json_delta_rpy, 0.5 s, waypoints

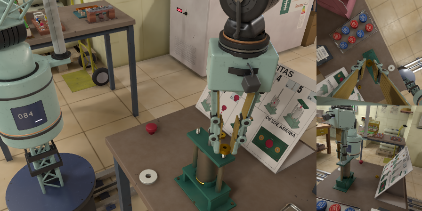R 912 367 240, 0 0 -100, -58 -82 0, 27. Camera 1270 -22 703, -71 41 -58, 51 86 -1

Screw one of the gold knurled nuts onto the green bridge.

{"arm": {"position": {"x": -0.2, "y": 0.2, "z": -13.3}, "grip": 0.11}}
